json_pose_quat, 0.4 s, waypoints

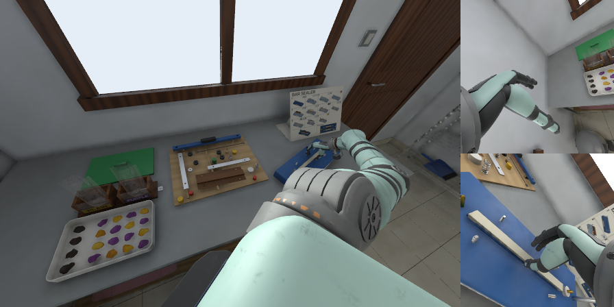R 51 -778 881, 1 -3 -100, 97 -26 1, 28, tips 13 19 105, 20 60 106, 5 60 105. L 386 327 1345, 0 0 -100, -100 0 0, 81, tips 13 10 103, 18 -89 104, 3 -90 105. Base. Head -52 44. Camera 69 -66 1450, 41 -57 -72, -79 -62 4
{"right": {"position": [0.051, -0.778, 0.881], "rotation": [0.012, 0.794, 0.608, -0.005], "gripper": 0.028, "thumb": [0.013, 0.019, 0.105], "index": [0.020, 0.060, 0.106], "middle": [0.005, 0.060, 0.105]}, "left": {"position": [0.386, 0.327, 1.345], "rotation": [0.001, -0.707, 0.707, -0.001], "gripper": 0.081, "thumb": [0.013, 0.010, 0.103], "index": [0.018, -0.089, 0.104], "middle": [0.003, -0.090, 0.105]}, "base": [0.000, 0.000, 0.000], "head": [-0.906, 0.767]}

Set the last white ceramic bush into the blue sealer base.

{"right": {"position": [0.157, -0.676, 0.897], "rotation": [0.007, 0.804, 0.594, -0.005], "gripper": 0.033, "thumb": [0.013, 0.017, 0.105], "index": [0.020, 0.062, 0.106], "middle": [0.005, 0.062, 0.105]}, "left": {"position": [0.386, 0.328, 1.345], "rotation": [0.000, -0.707, 0.707, 0.000]}}
